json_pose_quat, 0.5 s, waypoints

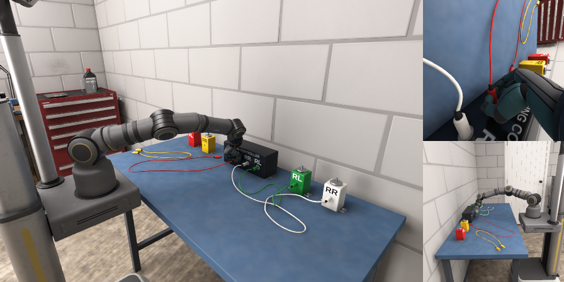R 646 -123 38, 53 -17 -83, -14 95 -28, 1, tips 19 30 89, 15 49 91, 5 38 53. Base. Camera -121 -856 526, 60 72 -34, 76 -65 -2
{"arm": {"position": [0.646, -0.123, 0.038], "rotation": [0.266, -0.104, 0.951, -0.116], "gripper": 0.001, "thumb": [0.019, 0.030, 0.089], "index": [0.015, 0.049, 0.091], "middle": [0.005, 0.038, 0.053]}, "base": [0.000, 0.000, 0.000]}

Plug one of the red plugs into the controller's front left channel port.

{"arm": {"position": [0.642, -0.124, 0.039], "rotation": [0.273, -0.052, 0.952, -0.130], "gripper": 0.000, "thumb": [0.016, 0.041, 0.083], "index": [0.018, 0.034, 0.082], "middle": [0.006, 0.038, 0.053]}}
